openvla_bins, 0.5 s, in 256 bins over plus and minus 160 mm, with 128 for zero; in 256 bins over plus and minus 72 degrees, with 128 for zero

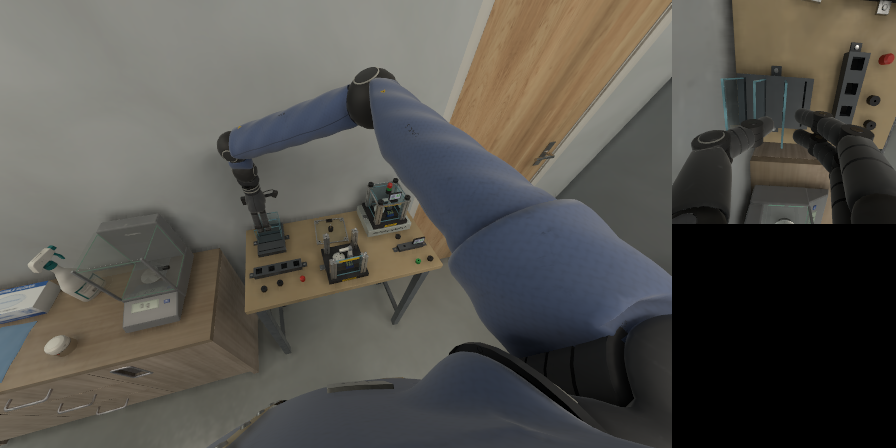R -301 -4 951, 1 66 75, 25 73 -64, 26, tips 0 -25 177, 15 23 178, -15 23 178. Base. Head -14 48. Camera 857, 0 -66 -75

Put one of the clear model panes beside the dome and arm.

128 135 135 128 128 128 30 128 132 128 128 124 128 128 124 128 128 128 128 128 128
